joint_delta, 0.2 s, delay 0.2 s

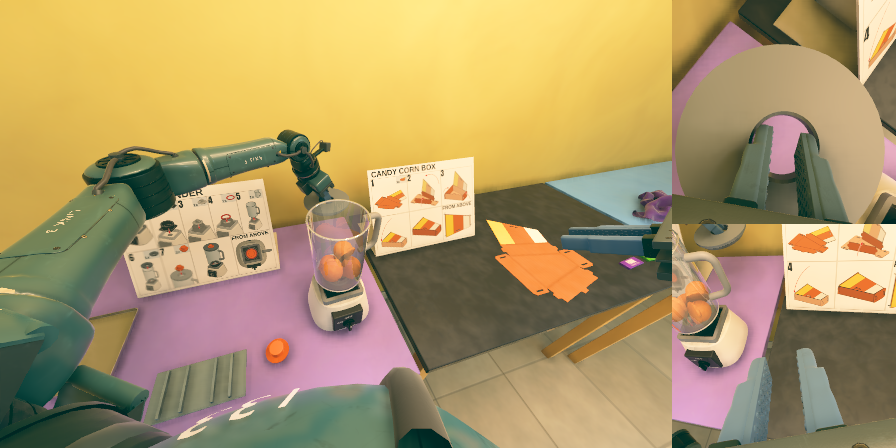R joints 26 89 -14 124 -69 49 -20, 436 -261 378, 53 61 -59, 76 -65 1, 21. L joints 87 35 -92 67 -89 61 -4, 655 199 225, 36 -24 -90, -58 -82 -1, 18. Torso joints 470. Base. Head 15 40. Camera 111 22 607, 74 20 -64, 26 -97 0

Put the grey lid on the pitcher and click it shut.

R500501500500501499500500 L603534532593523613567515 B500500500
